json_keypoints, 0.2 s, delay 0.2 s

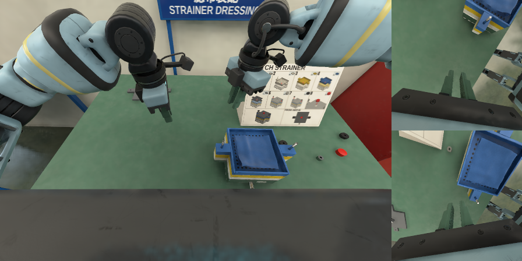R 475 -126 274, -2 10 -99, -88 -47 -3, 16. L 418 82 274, 2 -10 -99, -98 -19 0, 16. Base. Head 0 54. Camera 153 -1 567, 58 0 -81, 0 -100 0
{"right": {"points": [477.3, -137.5, 392.9, 490.8, -117.2, 274.1, 459.3, -133.8, 273.0]}, "left": {"points": [415.0, 94.5, 393.8, 400.2, 78.6, 274.4, 435.7, 85.5, 274.6]}, "base": [0.0, 0.0, 0.000], "head": [-0.002, 0.950]}

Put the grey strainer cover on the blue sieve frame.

{"right": {"points": [476.9, -136.8, 393.1, 490.4, -116.6, 274.3, 459.0, -133.2, 273.2]}, "left": {"points": [414.8, 95.2, 394.1, 400.0, 79.3, 274.7, 435.4, 86.2, 274.8]}, "base": [42.9, 68.7, 0.140], "head": [-0.003, 0.950]}
